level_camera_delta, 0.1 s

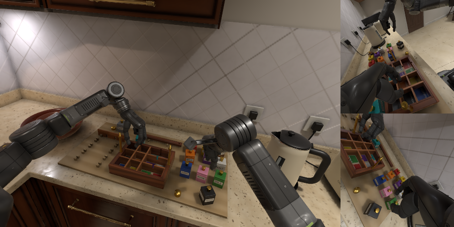R 168 418 433, 16 99 2, -15 0 99, 14, tips 15 26 124, 15 67 126, 6 43 75, -10 40 66, -21 39 60. L -117 471 571, -6 96 -27, -98 0 21, 20, tips 15 -29 124, 24 -64 125, 6 -65 125, -10 -40 66, -22 -39 60. Base. Camera 588, 4 49 87, 100 -8 0

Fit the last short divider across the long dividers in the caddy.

R504538544502507486499t501500500i500500500m500500500r500500500l501500500 L495473524501483500499t500500500i500500500m500500500r500500500l500500500 B500500500
